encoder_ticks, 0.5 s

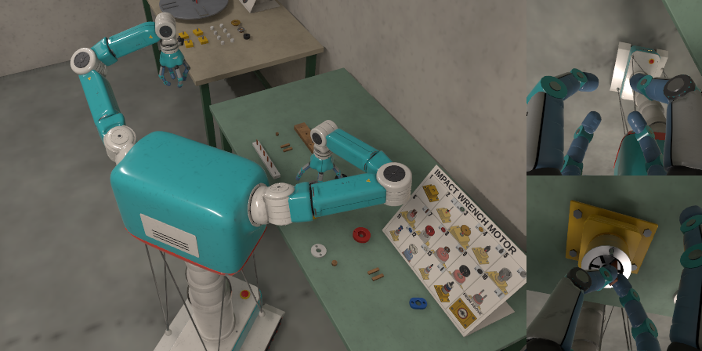R joints 76 81 -67 132 97 -85 -133, 348 -290 126, 0 0 -100, -94 -34 0, 0, tips 0 -5 123, 76 0 122, 0 6 123, -75 0 122. L joints 103 77 -65 104 -63 108 20, 401 299 331, 0 -1 -100, 82 -57 1, 43, tips 0 28 123, 28 0 123, 0 -28 123, -29 0 123. Torso joints 404. Base. Camera -716 -613 1329, 61 31 -73, 44 -90 -2
2911,2974,1284,3544,3150,1084,538,0,0,-5,123,76,0,122,0,6,123,-75,0,122,3219,2930,1311,3231,1333,3273,2280,43,0,28,123,28,0,123,0,-28,123,-29,0,123,404,0,0,2048

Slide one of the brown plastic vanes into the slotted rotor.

2904,2975,1282,3548,3139,1092,533,0,0,4,118,76,0,122,0,-7,116,-75,0,121,3219,2930,1311,3231,1333,3273,2280,44,0,29,123,29,0,123,0,-29,123,-29,0,124,404,0,0,2048
